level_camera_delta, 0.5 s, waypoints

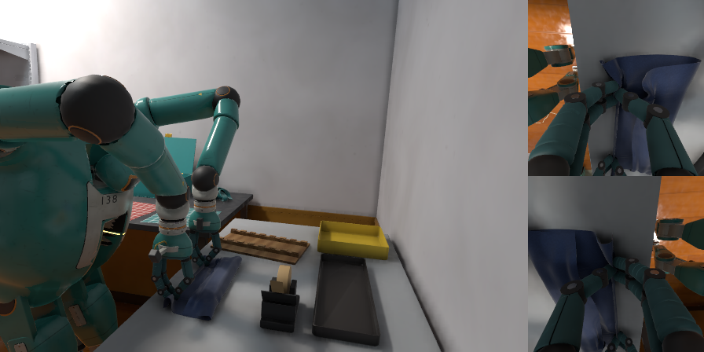R -192 403 727, 0 100 0, -98 0 21, 0, tips 0 -8 146, 12 3 147, -12 3 147. L -151 403 909, 1 100 -1, 98 -1 -21, 0, tips 0 7 146, 12 -5 147, -12 -4 147. Base. Camera 420, 1 17 99, 100 -5 0

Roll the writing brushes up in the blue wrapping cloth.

R503488499500499500500t500517491i500486493m500487494 L502490500501499500501t500482490i500513493m500515492 B500500500
